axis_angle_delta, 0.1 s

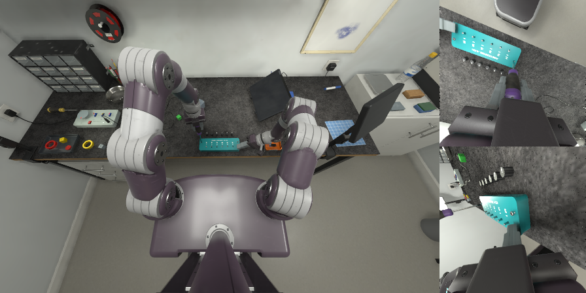R 395 -119 47, -1 81 -59, 2 -59 -81, 0. L 432 116 201, 1 -1 -100, -19 98 -1, 30. Base. Head 0 64. Camera 0 -1 856, 44 0 -90, 0 -100 0

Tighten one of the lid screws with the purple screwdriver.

right position: 0.0 0.1 -0.6; rotation: -0.99 0.07 -0.14 1.1
left position: -0.1 0.1 -0.8; rotation: 0.94 0.31 -0.17 0.9; gripper: 0.0
base: 0.0 0.0 0.0
